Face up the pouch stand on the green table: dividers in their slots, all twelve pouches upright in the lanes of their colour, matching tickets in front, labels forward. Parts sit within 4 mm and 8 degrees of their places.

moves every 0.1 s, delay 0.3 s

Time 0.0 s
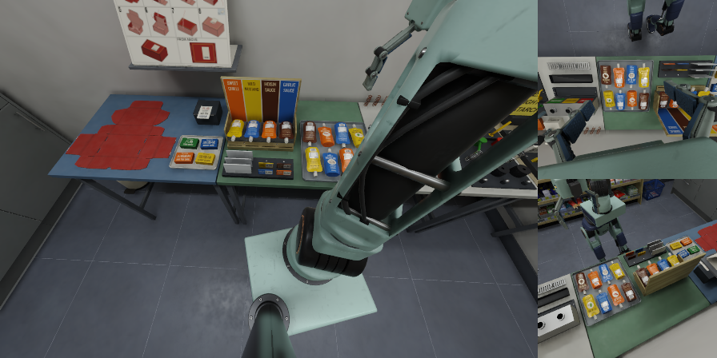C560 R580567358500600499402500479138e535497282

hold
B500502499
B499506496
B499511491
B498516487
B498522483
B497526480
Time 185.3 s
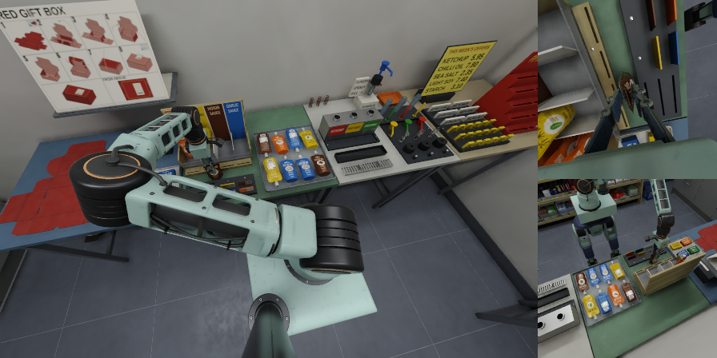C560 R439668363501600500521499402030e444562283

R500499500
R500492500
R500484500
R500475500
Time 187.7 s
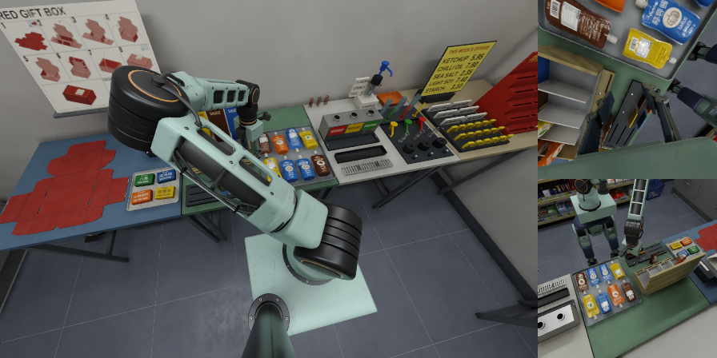C560 R486657372497599489579496439062e458545306

R562506511497473502500
R563507512497473501505
R561506512497474501500
R558506510497476501500
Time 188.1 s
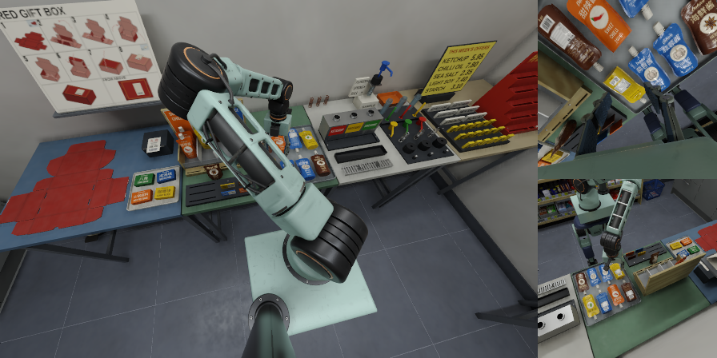C560 R514660377499599483597497476073e470546324

R542504507498482501500
R526502505499488501500
R513501503500494500500
R506501501
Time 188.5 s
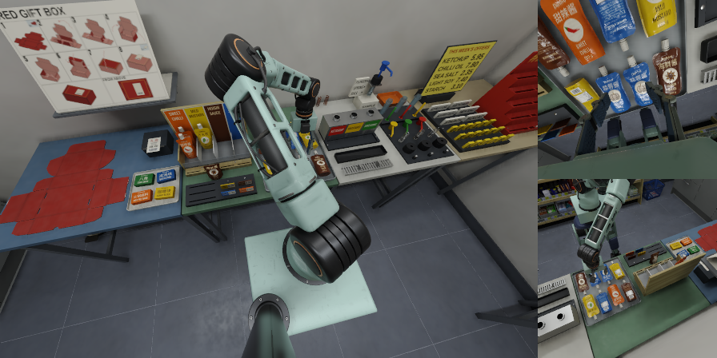C560 R540663382503598479599500513077e486549339

R502500501501499499500
hold
R500500500500500500500
hold
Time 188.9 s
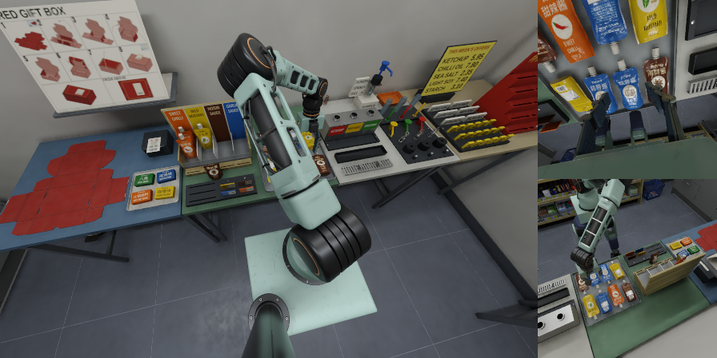C560 R545664383504598478598501521077e491550343

R500501499500500500496
R500506496499500500500
R501512492497500499489
R503521487496500499500
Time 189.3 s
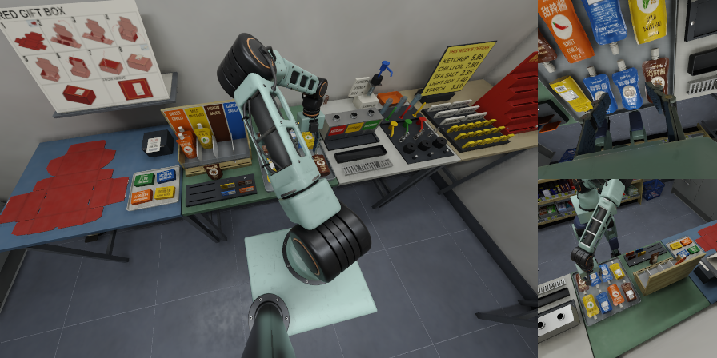C560 R545664383504598479598501522077e491550342

R503527485496499499500e497520507
R503528489497499499500
R501524496
R500519501
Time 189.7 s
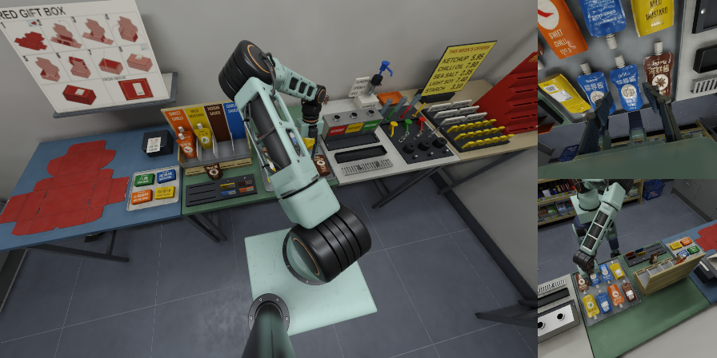C560 R546671379505596474598501522066e491553344

R499514503
R499509503
R499505502500500500491
hold
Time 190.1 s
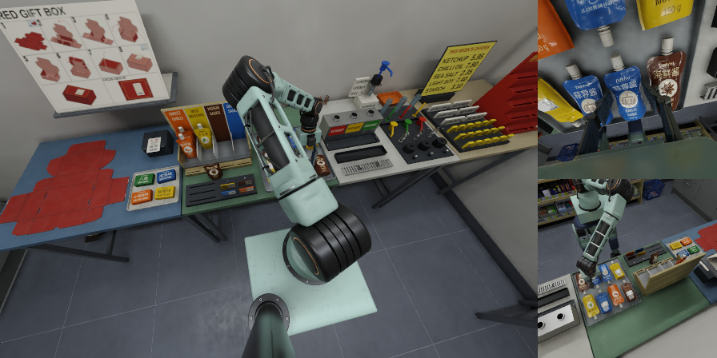C560 R547681377506596472597501523066e491561347

hold
hold
R500500500500500500490
R500499500
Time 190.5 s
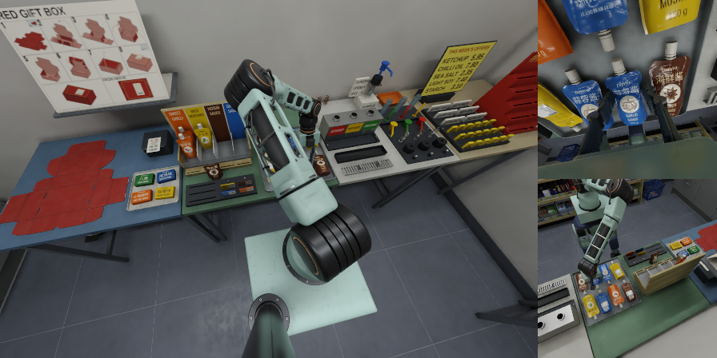C560 R546683378506596472597501523058e491563348

R501498500
R500499499500500500497e490511498
Re481523496
Re479529495
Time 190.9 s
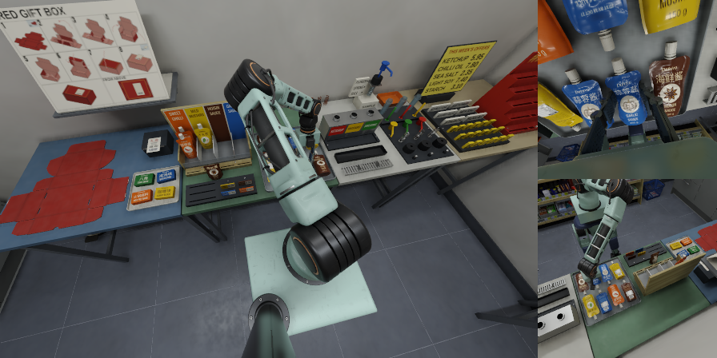C560 R546682378506596472597501523048e491563348

Re482530495
Re484533495
Re485537494
R500501499
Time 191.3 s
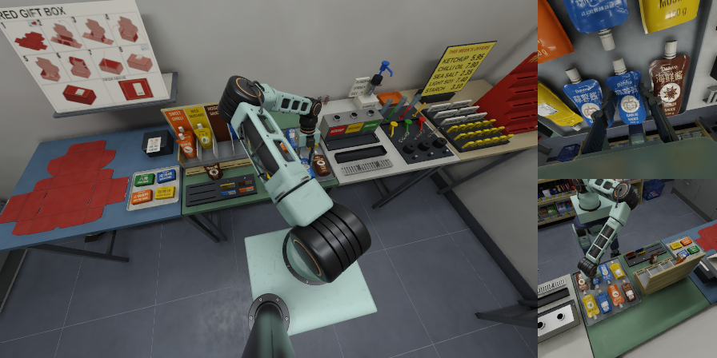C560 R546682378506596472597501523046e485571346

Re491537494
hold
R500500499499500500500
R500500499499500500490
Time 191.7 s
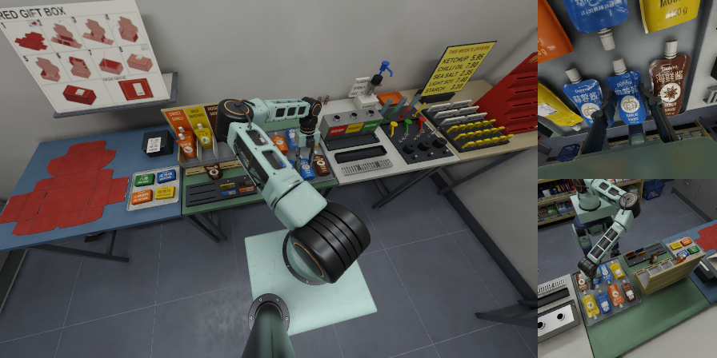C560 R546682378506596473597500523046e479584344

R500499500
hold
R500499500
R500498499503500501500
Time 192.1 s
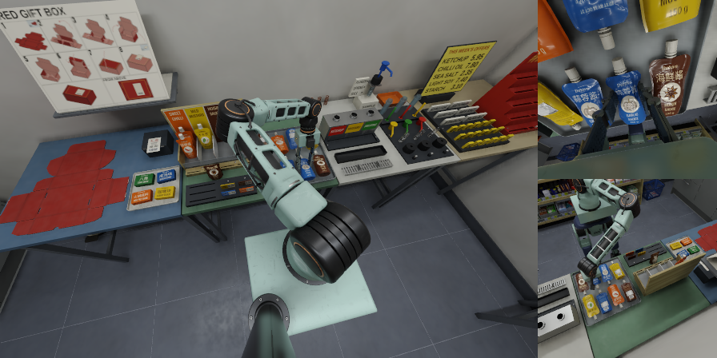C560 R546682378506596472597501523039e479584344

R500496498507500502500
R500492497513500503500
R500488495520500505500
R499484499525500506500
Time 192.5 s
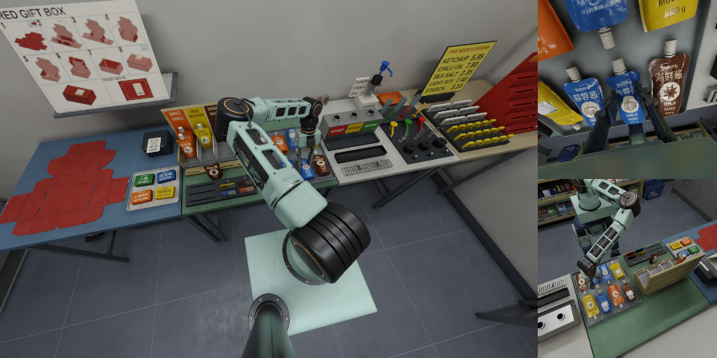C560 R546681377505597475597501523037e479583344

R498483507526500506500e473541482
R496485519525500506500
R491484533528499505500
R493485533527500507500
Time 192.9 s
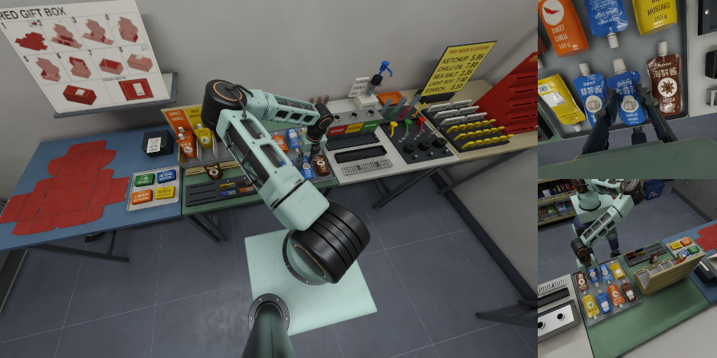C560 R546676377497600507598502522037e475569340

R494488528527500507500
R496490517527500506500
R500492501527500506500
R503494490527500507500
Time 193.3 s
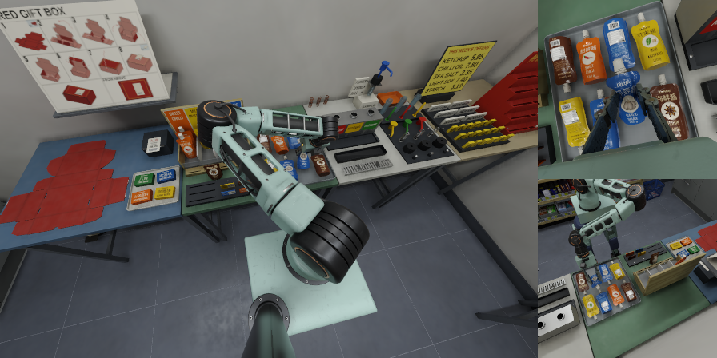C560 R543669389489588546597501523037e470580336

R505496485527500507500
R505498483526500506500e517560508
R505500483524500506500e513569500
R503502484521500505500e505572485
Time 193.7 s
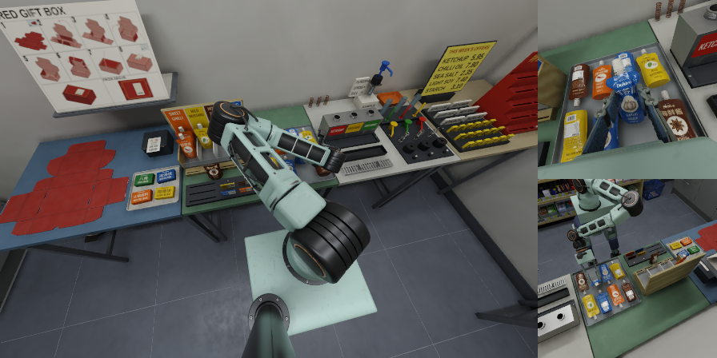C560 R544666389482562577597500523037e475584341

R504503487516500504500e494571471
R501501491511500503500e492553470
R501500496507500502500e496528482
R501500499503500501500e500510493
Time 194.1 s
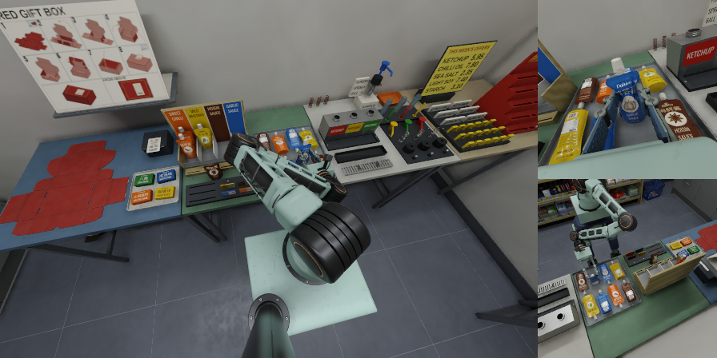C560 R546667381479532593598499522037e481611341

Re500503498
R500500500501500500500
hold
hold
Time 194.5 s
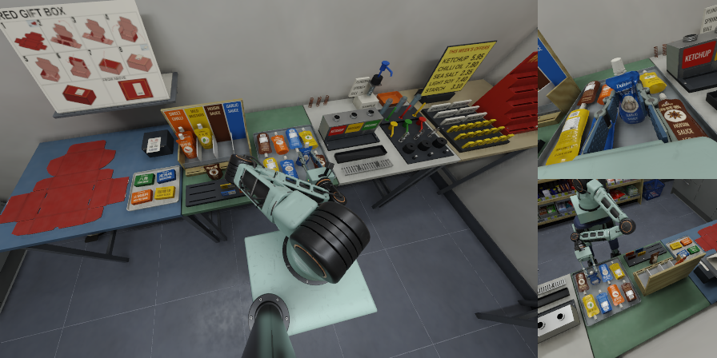C560 R546667380478523595597499523037e479626332

hold
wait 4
R498496502
R497491504
R495485506500501500500
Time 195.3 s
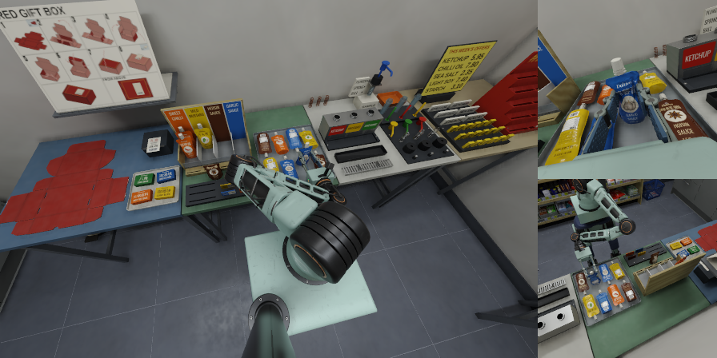C560 R546667380478523595597499523037e479626332

R494480508
R491477510
R489479511
R481481512501501500500
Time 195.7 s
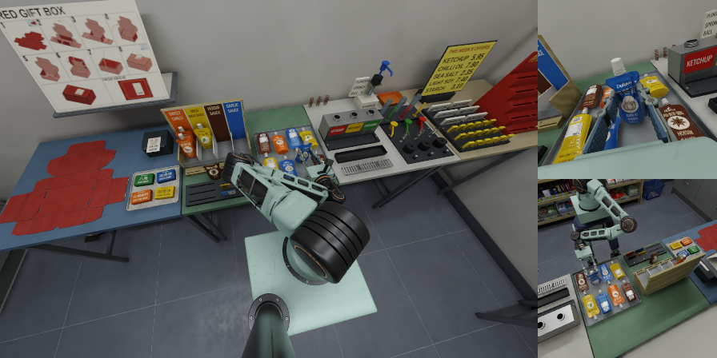C560 R544662382479523595598499522037e477623332

R474483513
R469484514
R467486514
R466486515e475466478
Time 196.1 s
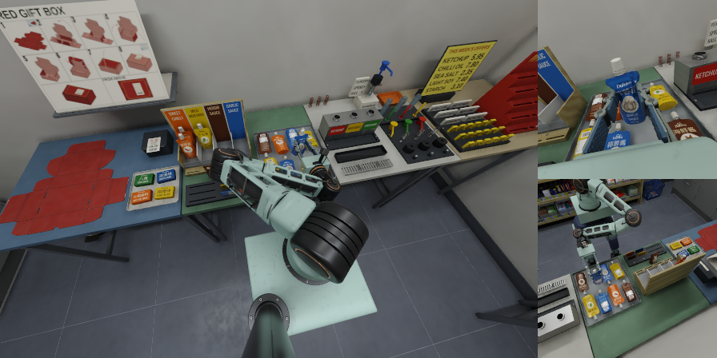C560 R538653387480523595598499521037e469614330

R466486515
R467486515
R466487514
R466488512
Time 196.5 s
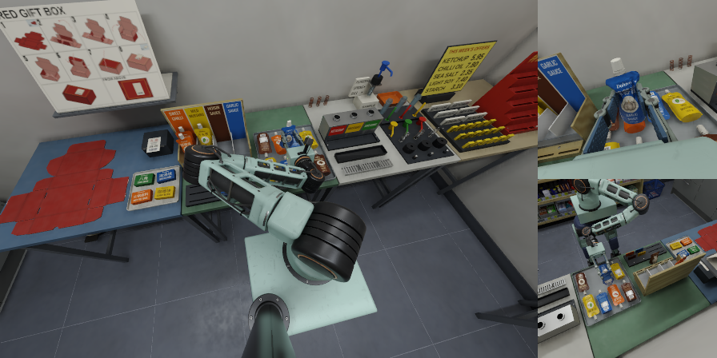C560 R523647393480522595598499521037e457600321

R465490510
R464494507
R462497505
R460499503
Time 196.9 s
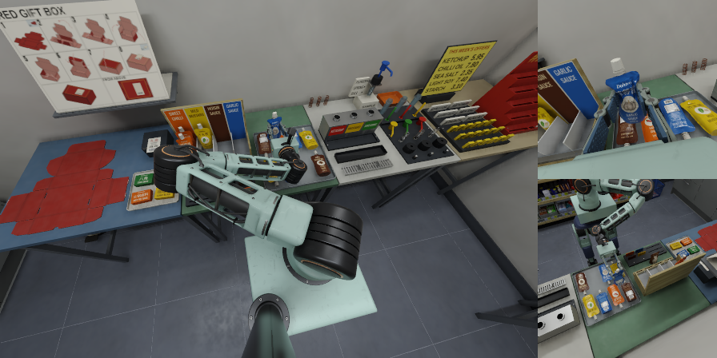C560 R508642399480522595598499521037e449587309

R461500502
R462499502
R462499502e496486476
R465500503e498488482
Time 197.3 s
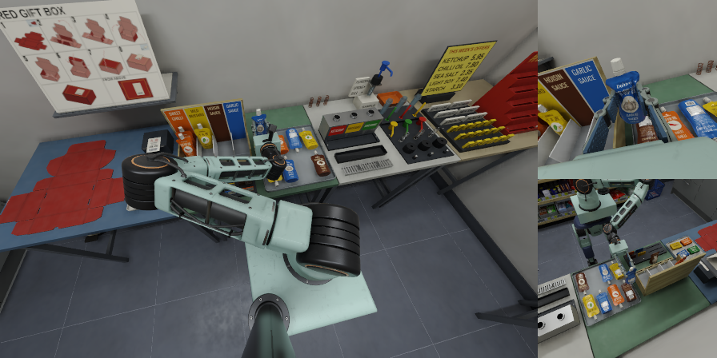C560 R491640402480522595598499521037e444578296

R469501506e499492488
R475501508e499497492
R481501509e499501495
R487501510
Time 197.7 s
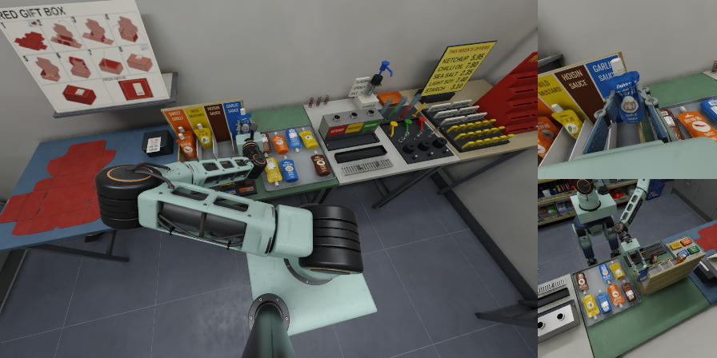C560 R476641403480522596598499520037e442573285

R492501509
R494501506
R497501503
R499500502
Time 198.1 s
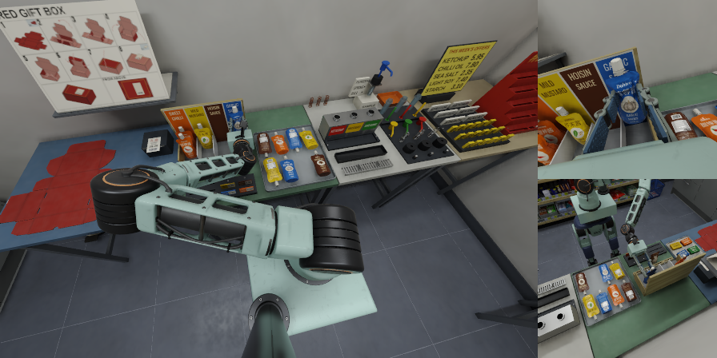C560 R468641408480522596598499520037e442572283

hold
hold
hold
hold
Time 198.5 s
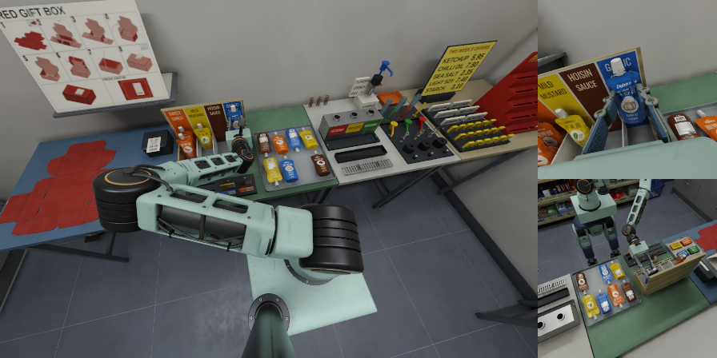C560 R467642409480522596598499521037e442573284

R500502500
R500506500
R501511501
R501516501
R500520501
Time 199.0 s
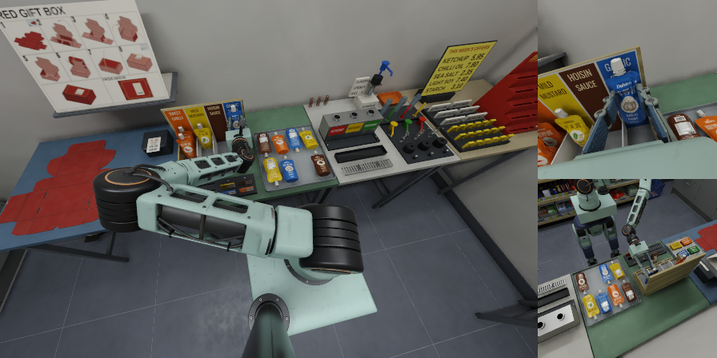C560 R467642409480522595598499521037e442573284

R499522501
R499523501
R499520501
R499516500
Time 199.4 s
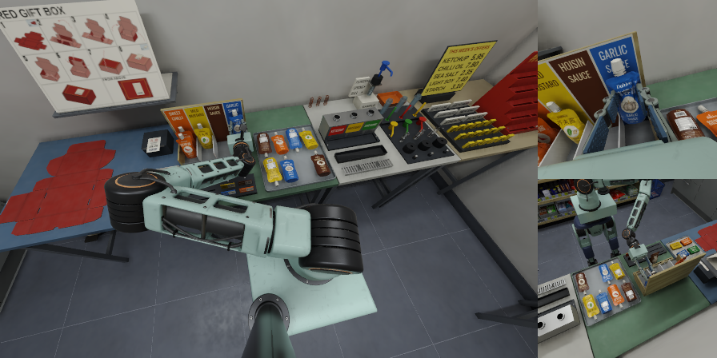C560 R467649410480522596598499521037e441579285

R498511499e501505504
R498508500e501502504
R499506500499500500500e501504502
R500505500
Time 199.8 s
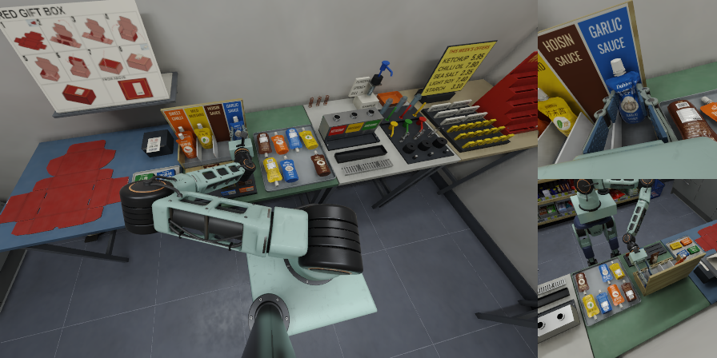C560 R466658410480522596598499521037e441588286

R499503500
R500502500
hold
hold
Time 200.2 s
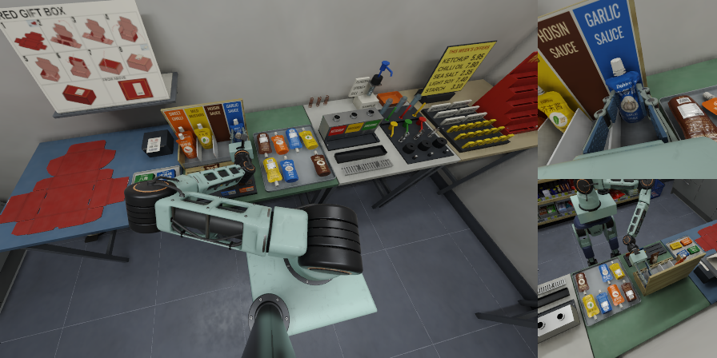C560 R466661410480522595598499521037e441589287

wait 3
R500498500
R500497499
R500497498
R499498497
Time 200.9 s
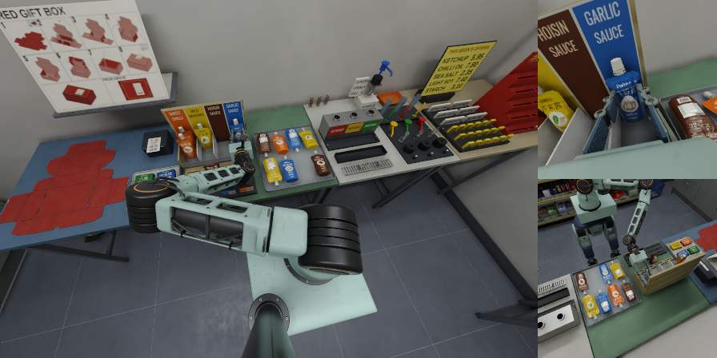C560 R466661410480522595598499521037e441589287

R499500498
R500502500500500500507
hold
hold
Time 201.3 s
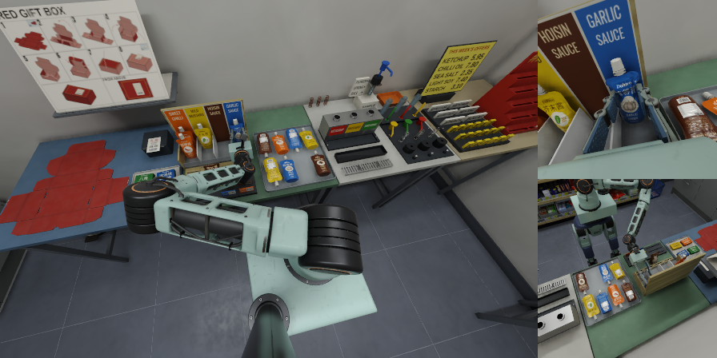C560 R466660409480523595598499521037e441588286

hold
R500501500500500500506
hold
R500500500500500500506
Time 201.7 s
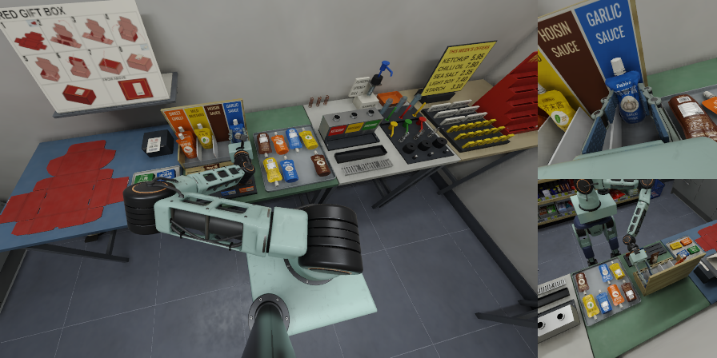C560 R466661409480523595598499521045e441589286

R500500500
R500501500500500500505
hold
R500501500500500500510
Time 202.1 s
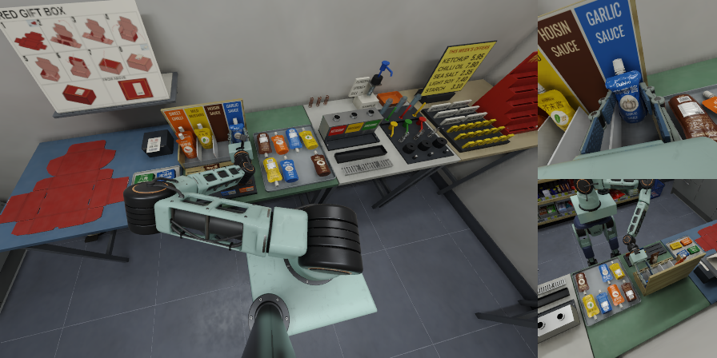C560 R466661409480523595598499521057e441589286

hold
hold
hold
R500500500500500500508
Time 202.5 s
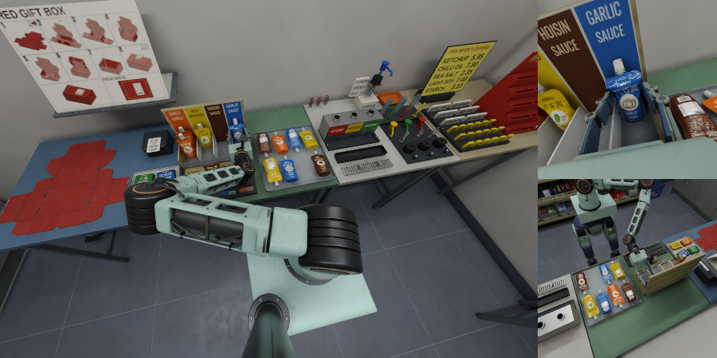C560 R466661409480523595598499521068e441589286

hold
hold
hold
hold
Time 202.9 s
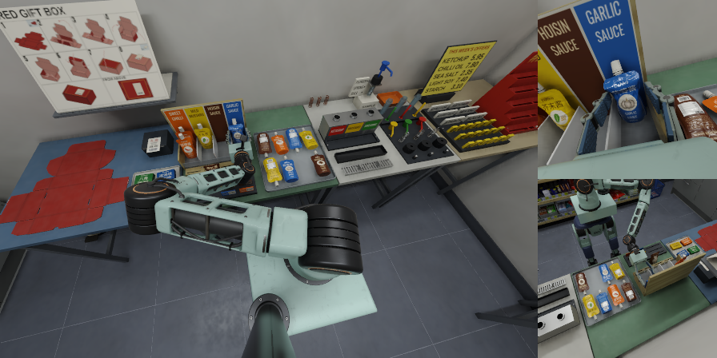C560 R466661409480523595598499521077e441589286

hold
hold
hold
R500500500500500500510
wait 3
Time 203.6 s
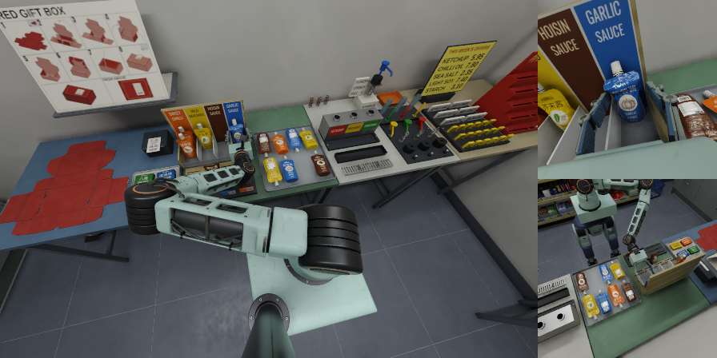C560 R466661409480523595598499521080e441589286

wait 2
R500500500500500500491
R499500499500500500476
hold
R498500499
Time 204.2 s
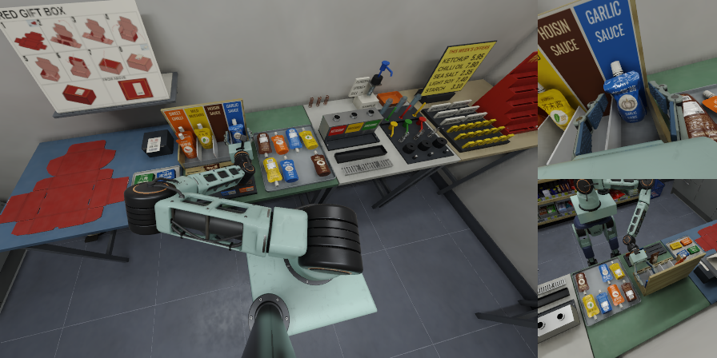C560 R466661409480523595598499521090e441589286

R499500500500500500488
R499500500
hold
hold
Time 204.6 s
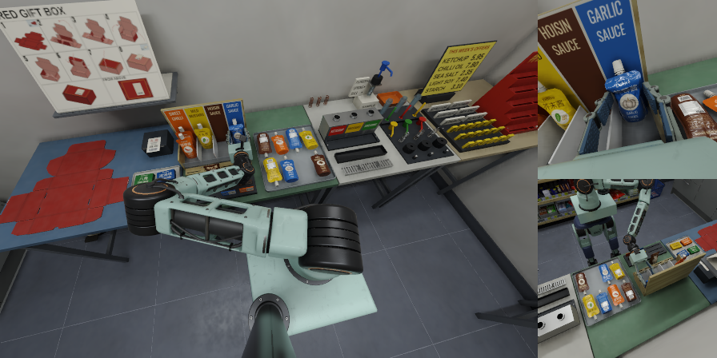C560 R465661409480523595598499521064e441589286

R500501500500500500492
hold
hold
hold
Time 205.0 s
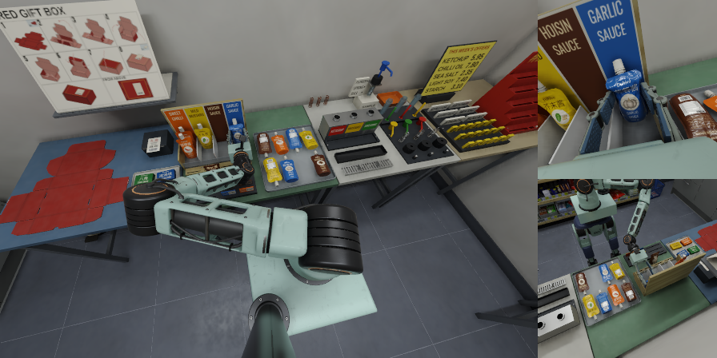C560 R465661409480523595598499521057e441589286

R500500500500500500495
hold
hold
hold
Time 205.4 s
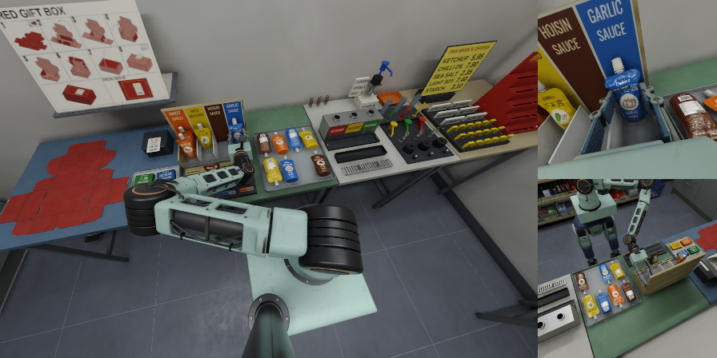C560 R465662409480523595598499521049e441590286

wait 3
R500498500
R500497500
R501497500
R502498501
R502499502
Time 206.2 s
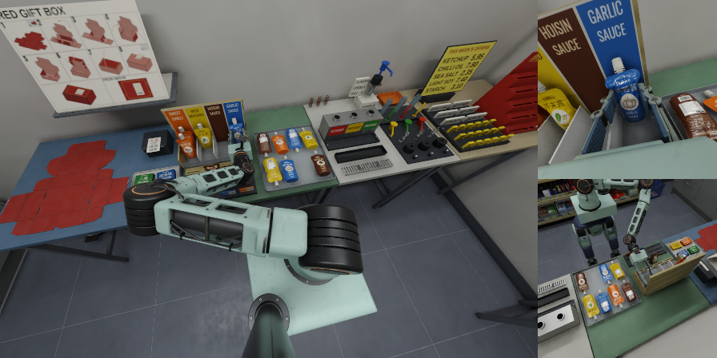C560 R465661409480523595598499521046e441589286

R503499502
R502501501
R501502500
R500502500
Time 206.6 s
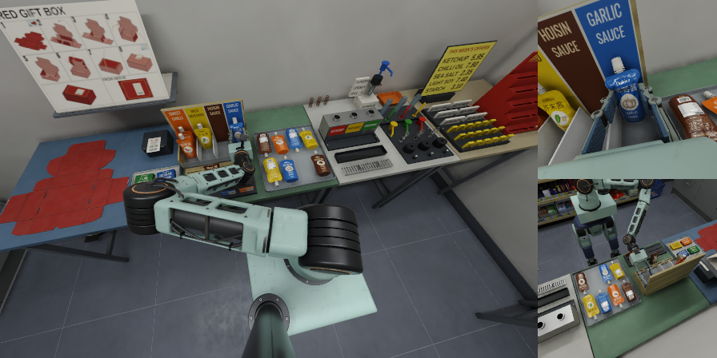C560 R466661409480523595598499521046e441589286

R500501500
R500501500
hold
hold
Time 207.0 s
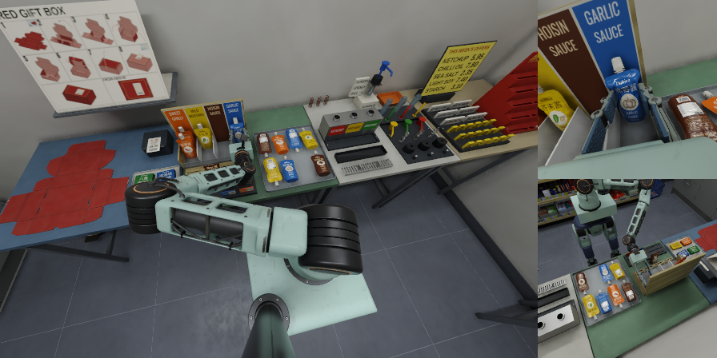C560 R466661410480523595598499521046e441590287

R500501500500500500503
hold
R500500500500500500506
hold
R500500500500500500504
hold
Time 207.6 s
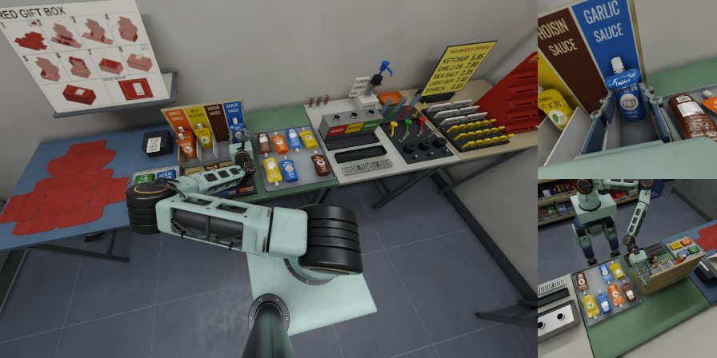C560 R466662410480523595598499521049e441590287

R500500500500500500507
hold
R500500500500500500510
hold
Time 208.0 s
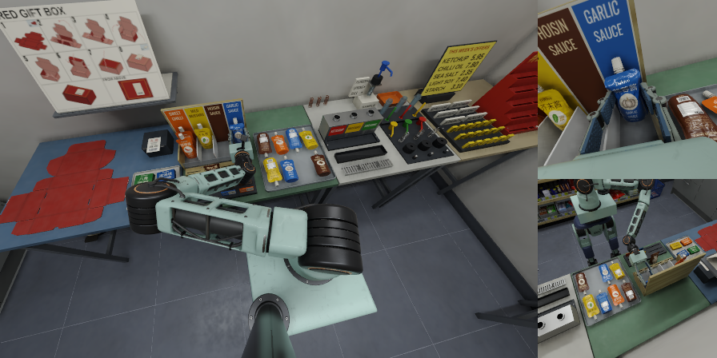C560 R466662410480523595598499521056e441590287

R500501500
hold
R500500500500500500505
hold
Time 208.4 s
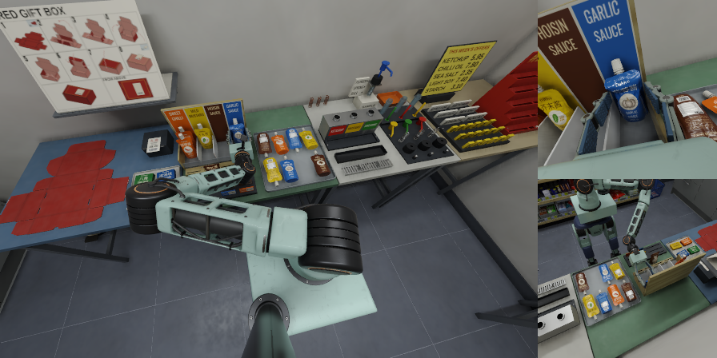C560 R466662410480523595598499521072e441590287

hold
hold
hold
hold
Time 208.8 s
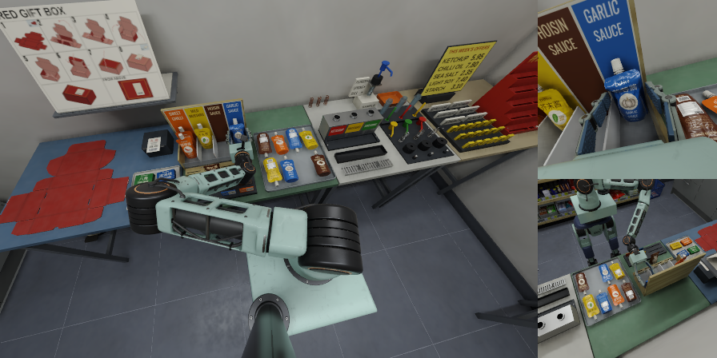C560 R466662410480523595598499521077e441590287

R501500498
R501499495
R502496489
R503493484
R502491476
R501491469499500500500
R493493463496499499500e498474474
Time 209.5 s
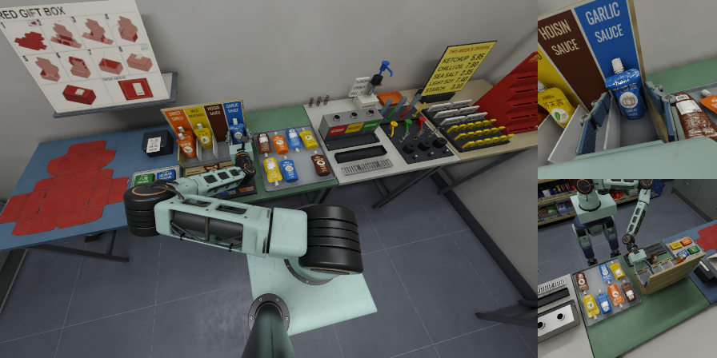C560 R467661407480523595598499521077e441589285

R483495459492499498506e501464469
R476498458490498497500e503458464
R471499455488498497500e508453464
R471500455487498497500e512451466
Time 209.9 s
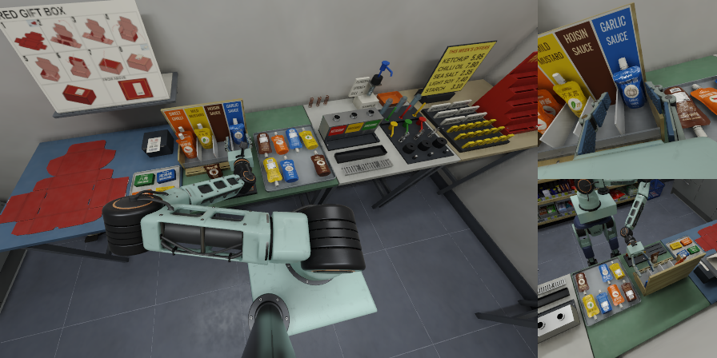C560 R466658394479525594598499522077e440582275

R470500455487498497505e516454469
R471500456488498497500e519458473
R473500458489498497500
R480500470492498498500
